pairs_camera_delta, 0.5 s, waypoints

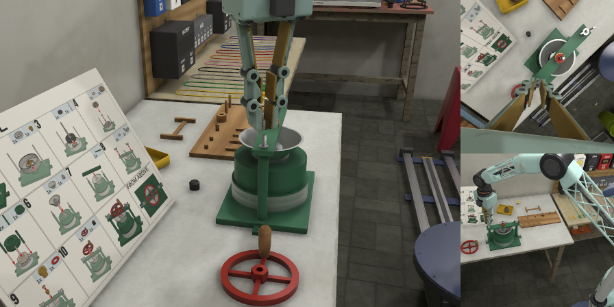R 55 -66 833, 0 91 43, 92 -16 35, 16. Camera 517, -1 -90 -43

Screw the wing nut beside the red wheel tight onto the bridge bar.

position x=+1 y=+3 z=+2 rotation rx=+0.2 ry=+0.2 rz=-0.2 grip=-16
